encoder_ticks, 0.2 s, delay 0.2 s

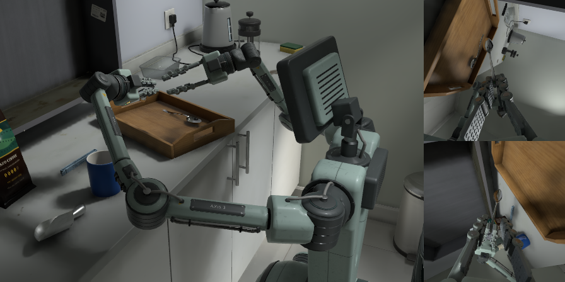R joints 70 43 -27 119 -118 76 146, 610 -120 180, 80 51 -30, -49 29 -82, 30. L joints 96 27 -65 67 -43 68 72, 637 -54 188, -2 -95 -31, 50 -28 82, 8. Torso joints 209. Camera -94 1061 666, 39 -81 -44, -90 -43 -1
2841,2541,1740,3403,710,2908,3712,30,3138,2353,1310,2809,1561,2819,2865,8,209

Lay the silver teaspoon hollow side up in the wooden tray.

2842,2538,1738,3397,714,2907,3706,30,3137,2352,1310,2809,1561,2816,2869,6,209
